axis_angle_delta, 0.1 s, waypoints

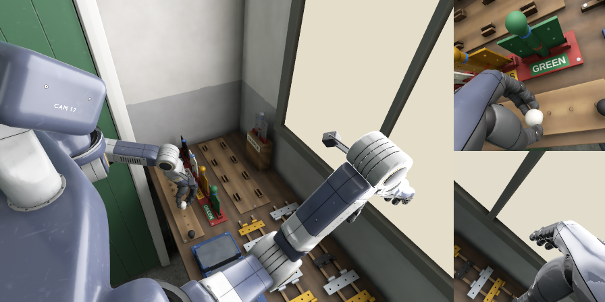R 581 -198 1259, 0 0 -100, 100 0 0, 96, tips 15 -12 123, 21 106 124, 4 106 125, -13 107 122, -28 104 102. L 331 285 928, -40 -8 -91, -90 -19 40, 19, tips 15 -29 124, 24 -63 125, 6 -63 126, -10 -42 56, -22 -42 51. Base. Camera 111 -338 1749, 42 63 -66, 83 -55 0

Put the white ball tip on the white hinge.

right position: 0.0 0.0 0.0; rotation: 0.50 -0.87 0.05 0.1; thumb: 0.0 0.0 0.0
left position: 3.1 6.2 4.0; rotation: 0.00 0.00 1.00 32.8; gripper: 0.5; thumb: 0.1 -1.4 -0.4; index: -0.1 0.7 -0.2; middle: 0.0 0.7 -0.3; ring: 0.1 0.1 0.1; little: 0.0 0.0 0.0
base: 0.0 0.0 0.0
